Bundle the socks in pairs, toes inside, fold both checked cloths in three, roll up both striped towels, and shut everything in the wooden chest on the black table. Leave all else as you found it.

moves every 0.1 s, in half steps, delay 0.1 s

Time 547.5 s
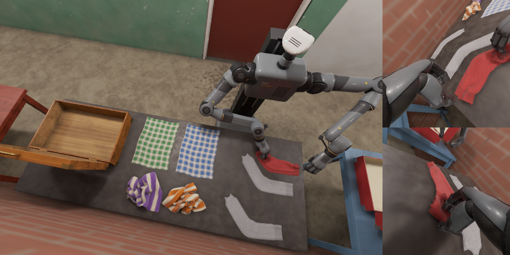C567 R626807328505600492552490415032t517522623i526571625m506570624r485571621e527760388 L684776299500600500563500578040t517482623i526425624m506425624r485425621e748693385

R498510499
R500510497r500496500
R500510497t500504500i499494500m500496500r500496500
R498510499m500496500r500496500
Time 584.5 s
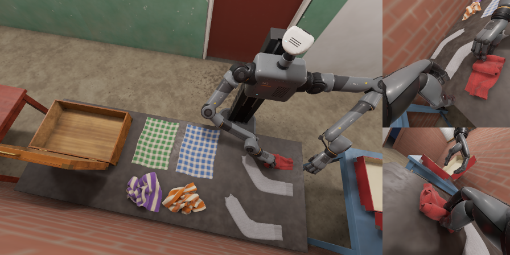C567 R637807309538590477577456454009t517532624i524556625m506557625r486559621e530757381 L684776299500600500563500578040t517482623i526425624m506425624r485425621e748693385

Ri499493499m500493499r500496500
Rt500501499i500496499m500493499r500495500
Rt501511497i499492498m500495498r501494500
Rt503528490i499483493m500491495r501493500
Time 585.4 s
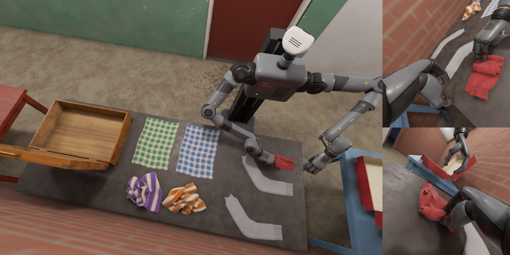C567 R637807309538589477577455454003t517534624i524552626m506554626r487549621e530757381 L684776299500600500563500578040t517482623i526425624m506425624r485425621e748693385

Ri498472485m500484491
Rt507544476
R500504500502500501500
R503496500507498511500
R507490498512494520500
R511484499516494525500e505428430
R511482499516494525500
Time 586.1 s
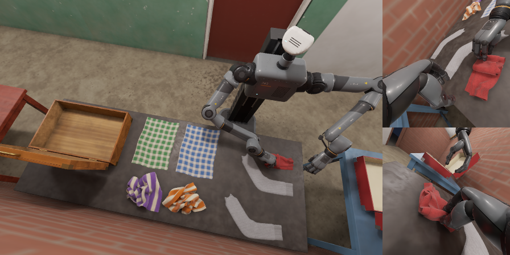C567 R638806309530594483582465454003t517534624i524552625m506554626r487549621e530748372 L684776299500600500563500578040t517482623i526425624m506425624r485425621e748693385

R514480498514494524500
R516482500514494524500
R517482498513494526500
R518484497511494524500
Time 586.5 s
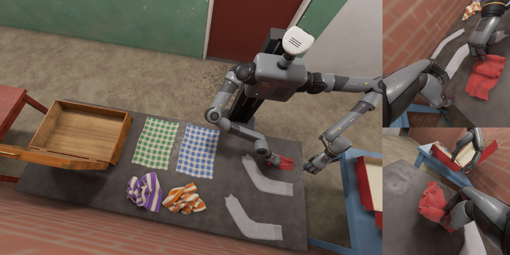C567 R640802308513599494588486454003t517534624i524552625m506553626r487549621e536735360 L684776299500600500563500578040t517482623i526425624m506425624r485425621e748693385

R520484498511494524500
R521486499513494526500
R522488497513494526500
R524490499511494524500
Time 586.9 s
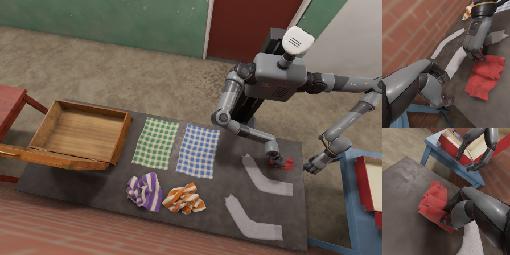C567 R643799308495600503590506458003t517534624i524552625m506553626r487549621e547725351 L684776299500600500563500578040t517482623i526425624m506425624r485425621e748693385

R522492497511494524500
R522494497510494526500
R522498497510494526500
R522500497510494526500
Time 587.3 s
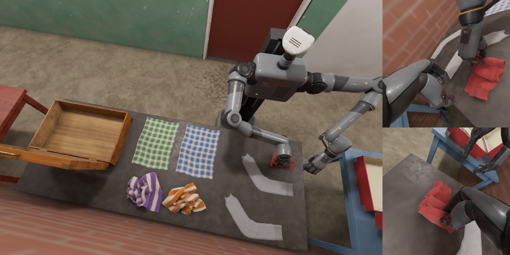C567 R647798307476597510589526463003t516534624i524552625m506553625r487549621e561720347 L684776299500600500563500578040t517482623i526425624m506425624r485425621e748693385

R520502498510494526500
R520504498510494526500
R518506499510494526500
R516510500509494525500
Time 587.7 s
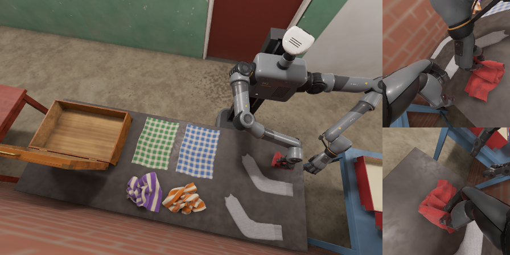C567 R651798307457589516584546469003t516533624i524552625m506553625r487549621e578719346 L684776299500600500563500578040t517482623i526425624m506425624r485425621e748693385

R513512500509494525500
R510516500509494525500
R508516499509494525500i498473486
R504512501507494521500
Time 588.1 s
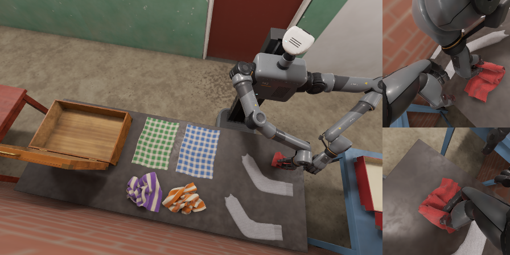C567 R653801307441578520575562476003t516533624i524551625m506553625r487548621e595722351 L684776299500600500563500578040t517482623i526425624m506425624r485425621e748693385

R503506502
hold
R498500499499500502500
hold
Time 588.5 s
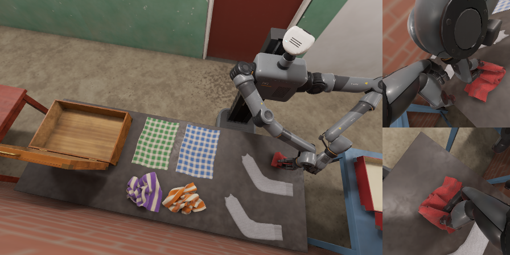C567 R653801307436574520571567479002t516533624i524551625m506552625r487548621e601723353 L684776299500600500563500578040t517482623i526425624m506425624r485425621e748693385

hold
hold
hold
hold
